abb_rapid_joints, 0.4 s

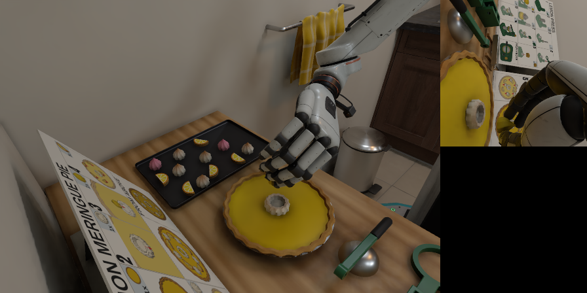R joints 49 23 115 -68 -60 9, 613 -349 973, 65 -39 -66, 63 75 18, 18, tips 22 48 176, 30 88 178, 6 85 178, -18 82 173, -39 85 156. Torso joints 517. Camera 991 -121 1370, -56 -57 -60, -68 73 -6
MoveAbsJ [49.3,23.0,115.4,-67.7,-59.9,9.0], vmax, fine, tool0;
g_MoveTo 17.6;
Set_thumb [21.6,47.7,176.2];
Set_index [29.7,87.6,178.0];
Set_middle [5.8,85.4,177.8];
Set_ring [-17.6,82.1,172.9];
Set_little [-39.1,84.7,155.5];
Set_torso [517.4];

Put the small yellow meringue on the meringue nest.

MoveAbsJ [47.7,24.1,115.4,-66.2,-60.7,7.8], vmax, fine, tool0;
g_MoveTo 2.1;
Set_thumb [21.6,50.6,176.2];
Set_index [29.6,84.6,177.8];
Set_middle [5.8,84.4,177.8];
Set_ring [-17.6,81.1,172.9];
Set_little [-39.1,83.7,155.5];
